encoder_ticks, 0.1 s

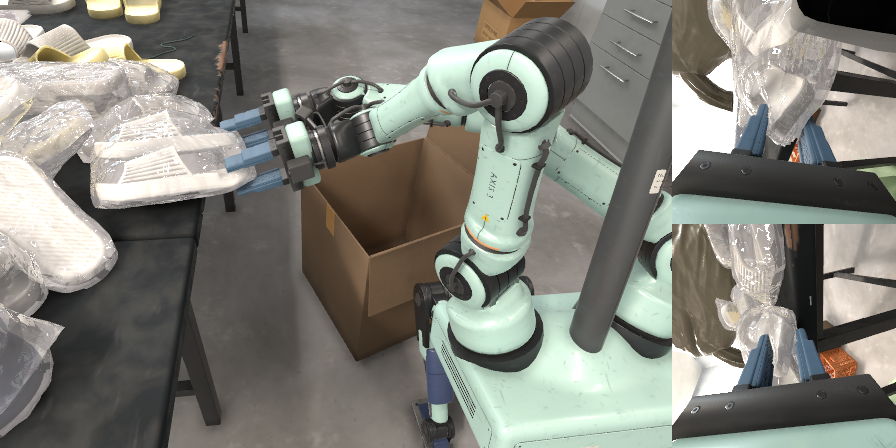R joints -64 70 3 39 -134 -28 15, 212 556 813, -10 96 -25, 2 -25 -97, 30. L joints 28 -30 -2 143 -106 68 42, 85 537 816, -12 96 -25, 3 -24 -97, 38. Torso joints 20. Camera -508 471 1232, 74 -12 -66, -12 -99 4
1316,2844,2083,2495,529,1731,2216,30,2365,1707,2027,3671,844,2826,2531,38,20

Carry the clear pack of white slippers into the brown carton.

1314,2848,2077,2490,522,1721,2217,21,2363,1705,2022,3668,847,2814,2524,29,19
